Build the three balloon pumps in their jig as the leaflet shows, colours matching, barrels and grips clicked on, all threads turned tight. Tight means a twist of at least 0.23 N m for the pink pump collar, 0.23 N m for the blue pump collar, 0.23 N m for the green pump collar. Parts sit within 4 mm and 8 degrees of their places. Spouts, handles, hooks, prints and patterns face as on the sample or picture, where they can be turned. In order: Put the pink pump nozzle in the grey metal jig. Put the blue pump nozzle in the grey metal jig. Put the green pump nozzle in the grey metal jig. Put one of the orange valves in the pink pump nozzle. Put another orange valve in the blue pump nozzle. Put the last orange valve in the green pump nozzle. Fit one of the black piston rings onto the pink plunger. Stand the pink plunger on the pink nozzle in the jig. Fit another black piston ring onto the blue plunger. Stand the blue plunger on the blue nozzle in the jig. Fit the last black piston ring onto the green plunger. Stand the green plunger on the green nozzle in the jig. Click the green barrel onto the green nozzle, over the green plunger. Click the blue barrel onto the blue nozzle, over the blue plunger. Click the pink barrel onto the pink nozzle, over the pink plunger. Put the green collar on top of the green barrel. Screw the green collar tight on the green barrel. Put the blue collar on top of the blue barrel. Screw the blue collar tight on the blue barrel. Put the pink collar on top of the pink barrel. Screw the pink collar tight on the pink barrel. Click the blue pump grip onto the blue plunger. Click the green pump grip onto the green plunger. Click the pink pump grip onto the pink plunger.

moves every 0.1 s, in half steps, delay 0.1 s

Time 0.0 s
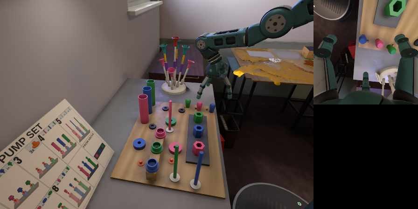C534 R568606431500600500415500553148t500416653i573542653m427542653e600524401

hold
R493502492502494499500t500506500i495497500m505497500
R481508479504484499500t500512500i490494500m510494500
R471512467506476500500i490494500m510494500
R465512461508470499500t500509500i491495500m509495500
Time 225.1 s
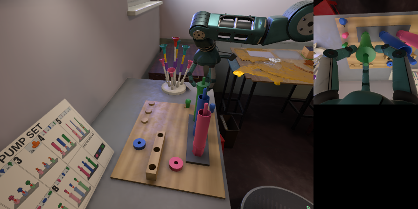C534 R548582405500600500438500422052t500466652i530517652m471517653e598519372

R502500499500392500500t500499500m497501500
R502500499500392500500
R502500499500392500500
R503500501500394500500
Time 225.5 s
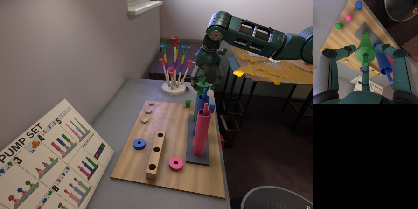C534 R548582405500600499513499401056t500464652i531518652m469518653e610533367

R503500501501394502500t500499500
R501500502501396502500
R501500502503428501500
hold
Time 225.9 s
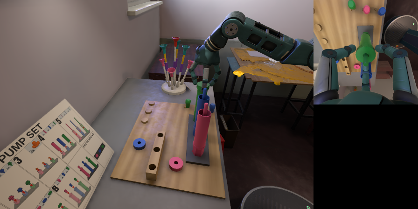C534 R548582405500600500578500438056t500463652i531518652m468518653e620540368

R500500500500494500500
hold
R500500500
Rt500501500i499499500m502499500
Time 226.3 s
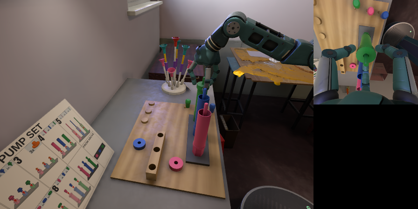C534 R548582405500600501582501443056t500463652i531518652m468518653e621540369

R500500500498506501500t500505500i496498500m505497500
R500502500500514500500
R502502499499546498500t500505500i496498500m505497500
R501502497499582498500t500505500i496498500m501499500
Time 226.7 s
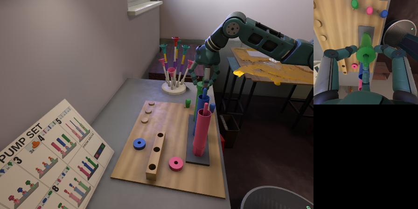C534 R548582405500600500572500430049t500467652i528516653m472516653e620540368

R499500498500604500500t500502499i497498499m504498498
R498500501500610500500t500505498i493496497m508495497
R498500501500608500500t500508497i489494496m513493495
R498500501502608499500t500509497
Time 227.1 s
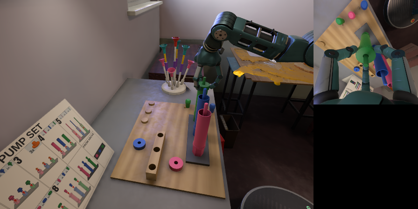C534 R548582405500600499501499400046t500468652i527516652m473516652e611533367

R498500501502610499500
R497498499500608500500
R500498500500596500500
R501500502500584500500
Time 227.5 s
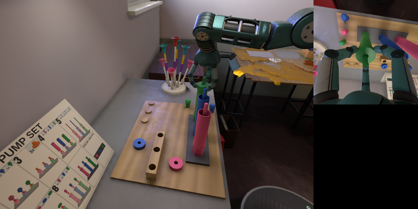C534 R548582405500600500436500423046t500468652i527515652m473516652e601523370

R499500503500574500500
R501498502500550500500
hold
hold
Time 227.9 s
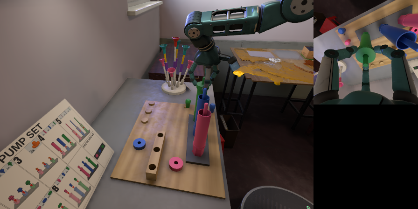C534 R548582405500600500410500457046t500469652i527515652m473516652e592508375

hold
hold
R502498499500498500500t500507498i492495497m509494497
R502498499500496500500t500503499i497498499m504497499
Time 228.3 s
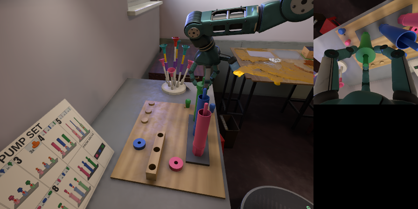C534 R548582405500600500410500457046t500469652i527515652m473516652e592507376

R502498499500492500500t500499500i501500500m499500500
R500500500500482500500t500499500
R499500498500452500500t500498500i501501500m499501500
R499500498500420500500t500498500i502501500m498501500
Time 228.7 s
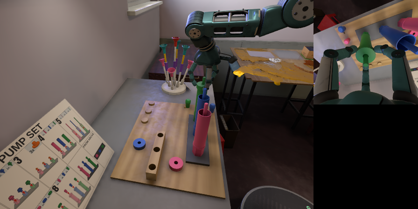C534 R548582405500600500420500441049t500467652i528516652m471517653e595514373

R502500499500402500500t500498500
R502500499500396500500
R502500499500392500500i502501500m499501500
R502500499502392499500
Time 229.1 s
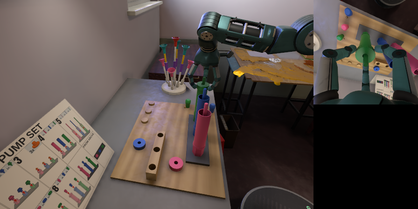C534 R548582405500600499483499401053t500465652i530517652m470517653e607530368

R503500501500392500500
R501500502500392500500
R501500502501392502500t500499500
R500500500501396502500
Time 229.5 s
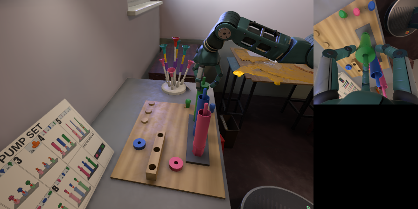C534 R548582405501600500552499414055t500465652i531518652m469518653e616537367

R501500502501430502500
R501500502500472500500
hold
hold
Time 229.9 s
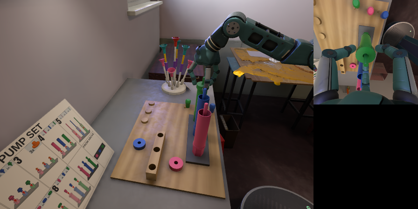C534 R548582405500600500582500443055t500464652i531518652m469518653e621540369

R500498500500504500500t500501500i499499500m502499500
R502494499500510500500t500504500i496498500m505497500
R502494499500516500500
R500498500500522500500t500504500i496498500m505497500
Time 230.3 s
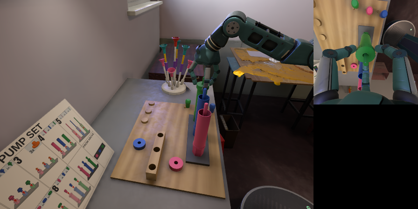C534 R548581405500600500579500439051t500466652i529517652m472516653e621540368

R498502501500528500500t500499500i499499500m501499499
R500504500500536500500t500513496i484491494m517490493
R500504500500554500500t500526489i469482483m532482481
R500504500500570500500t500535482i460477471m541476470
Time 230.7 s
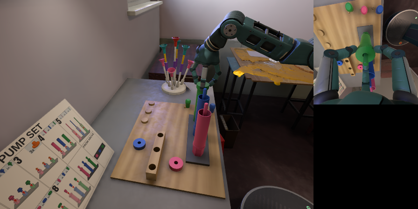C534 R548582405500600500562500421046t500468652i527515652m474515652e619539368

R500502500500578500500i461477472m540477471
R500500500500574500500i461478473m539477472
R498500501502548499500
hold
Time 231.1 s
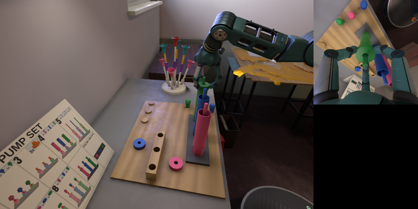C534 R548582405500600500514500401043t500469651i526515651m475514651e613535367

hold
hold
hold
R499506498500512500500
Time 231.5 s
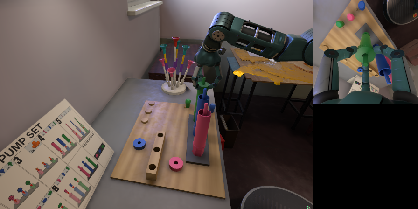C534 R548582405500600500511500401043t500469651i526515651m475514651e612534367

R501514496500526500500
R501522496500534500500
R501528497499536498500
R501532497497538499500
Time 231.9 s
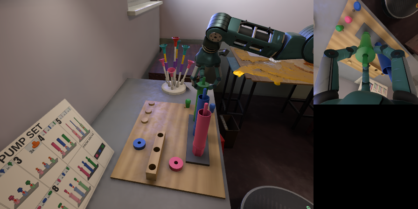C534 R548582405499600501492501400043t500469651i526515651m475514651e610532367

R501536497497538499500
R501538497497538497500
R501538497497536497500
R501538497497530497500
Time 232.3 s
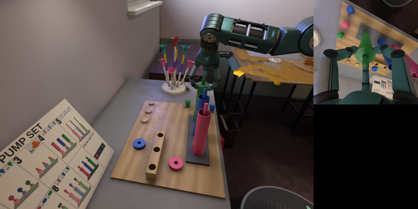C534 R548583405499600501464501407043t500469651i526515650m475514651e604527368

R501536497497522497500
R501536497497514497500
hold
hold
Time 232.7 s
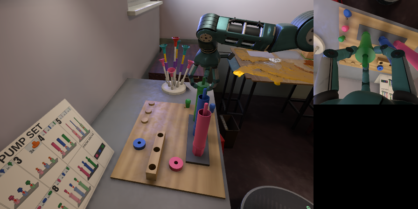C534 R548583405499600502455501411043t500469651i526515650m475514651e602525369

R501522497t500525489i470482483m531482482
R501508497t500509497i489493496m512493496
R501506497t500499500i500500501m500500501
R501504497t500499500i501500500m499500500
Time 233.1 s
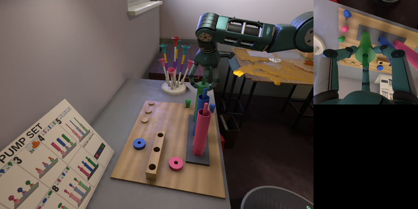C534 R548582405500600501455501411045t500468651i526515651m475515651e602525369

R501494497t500499500i501500500m499501500
R502476499t500499500i501501500m499501500
R500452500500494500500t500495500i505503500m494503500
R499434498500488500500t500490501i509505501m490506500
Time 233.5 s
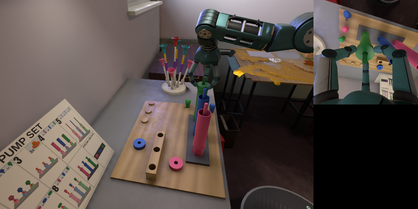C534 R548577405500600500456500410051t500465651i529516651m472516652e603526369

R499438492500484500500t500493501
R497448484500480500500t500496501i506503501m494504501
R492464461499476498500
R486478437499472498500
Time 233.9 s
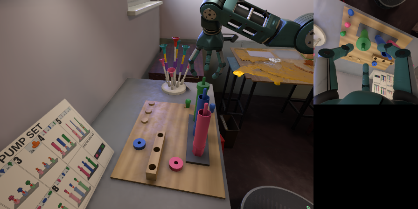C534 R547566402500600500467500405068t500457652i536521652m463521652e603526368

R483490428500470500500
R484496430500472500500
R488498449498480501500
R492500469498488501500
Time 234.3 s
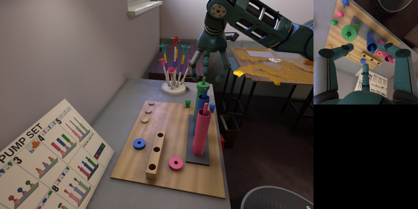C534 R544564386500600500489500401069t500457652i537521652m463522653e603529359

R496500487
hold
R501500502500500500500
hold
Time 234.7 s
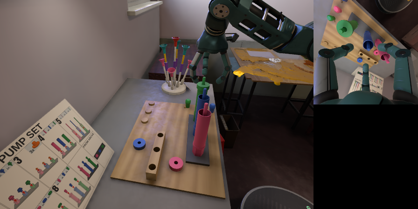C534 R544564384500600500491500400069t500457652i537521652m463522653e603529358

hold
B506500500
B516500500
B528500500
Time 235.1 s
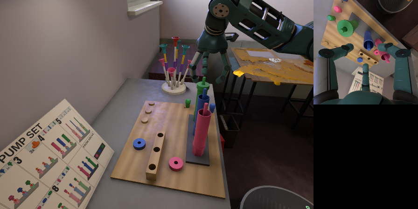C534 R542563385499600500491500400069t500457652i537521652m463522653e601529360

B538500500
B547500500
R493506504 B554500500
B561500500
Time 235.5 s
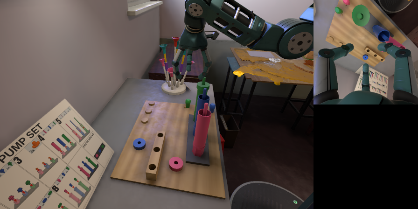C534 R525564396500600500491500400069t500457652i537521652m463522653e585529370

B564500500
B566500500
B565500500
B563500500
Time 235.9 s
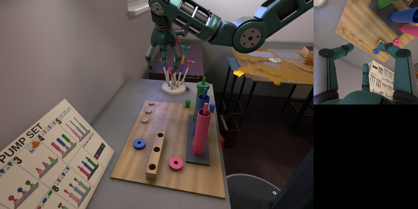C534 R504564409500600500491500400069t500457652i537521652m463522653e566529381

B558500500
B552500500
B544500500
B535500500
